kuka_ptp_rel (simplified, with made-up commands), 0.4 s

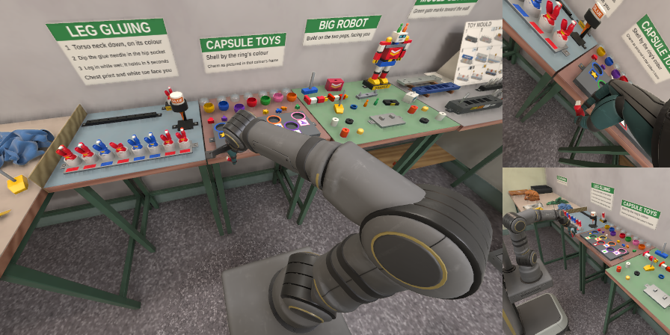R joints -54 -17 -33 119 -32 43 37, 435 85 850, 0 0 -100, 100 -1 0, 4, tips 12 27 105, 14 50 106, 5 37 57. Torso joints 304. Base. Head -15 48. Camera 15 138 1275, 65 -17 -74, -26 -97 0

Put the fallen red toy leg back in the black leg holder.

PTP_REL {A1 -0.18, A2 0.09, A3 -0.15, A4 -0.19, A5 0.04, A6 0.07, A7 -0.04}
GRIP(0.0)
SET_torso({t1 36.0})
